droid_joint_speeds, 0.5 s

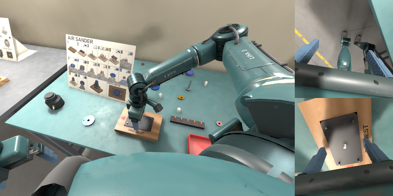R joints 90 43 -114 117 -101 69 31, 375 -158 48, 0 1 -100, -71 70 1, 86. L joints 103 58 -107 135 -89 81 -104, 318 201 153, -1 0 -100, 0 -100 0, 110. Torso joints 459. Base. Head -30 48. Camera 98 -39 525, 58 -33 -74, -50 -87 0

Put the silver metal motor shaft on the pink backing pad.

[0.23, 0.50, -0.02, 0.02, 0.19, 0.10, -0.08, 0.60, 0.01, 0.00, 0.01, 0.00, 0.02, 0.01, 0.00, 0.00, -0.005, 0.000, 0.000, 0.000, 0.00, 0.00]
